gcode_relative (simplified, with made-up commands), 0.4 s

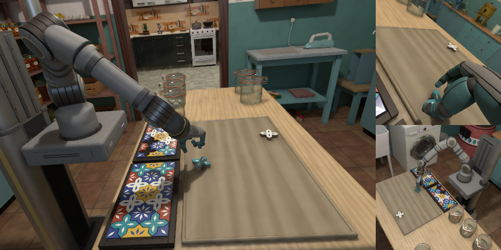R 471 -131 846, -12 28 -95, 92 39 0, 23, tips 13 15 104, 13 64 106, 5 36 62. Base. Camera 491 -727 1223, -4 90 -44, 100 1 -8

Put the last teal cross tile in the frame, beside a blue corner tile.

G91 G1 X16.8 Y-11.6 Z-14.3 A3.1 B1.1 C-3.5 S22.8
